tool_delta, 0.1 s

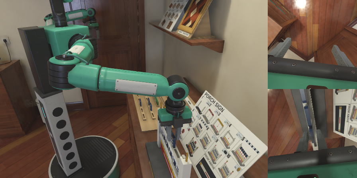R 127 470 522, 0 100 -1, 99 0 13, 22. L -377 271 1685, 0 100 0, -67 0 74, 110. Base. Camera 705, -2 44 90, 100 5 0

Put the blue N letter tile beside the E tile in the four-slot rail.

R500500495500500500500
